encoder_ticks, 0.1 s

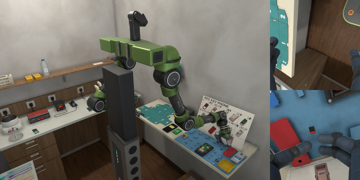R joints 8 17 67 -41 -89 -81, 538 -359 927, -1 -2 -100, 25 97 -2, 9, tips 0 -14 130, 12 12 131, -12 12 130. L joints 8 -56 137 0 -94 0, 160 232 1010, 45 6 -89, -88 -13 -45, 126, tips 0 75 145, 12 -74 147, -12 -74 147. Torso joints 831. Base. Camera -588 -930 1931, 49 77 -41, 83 -56 -6
2137,2239,2809,1586,1031,1126,9,0,-14,130,12,12,131,-12,12,130,2137,1411,3608,2048,977,2051,126,0,75,145,12,-74,147,-12,-74,147,831,0,0,2048

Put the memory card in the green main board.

2139,2243,2799,1587,1032,1131,8,0,-13,129,12,12,130,-12,12,130,2134,1411,3607,2049,977,2054,126,0,75,145,12,-74,147,-12,-74,147,831,0,0,2048
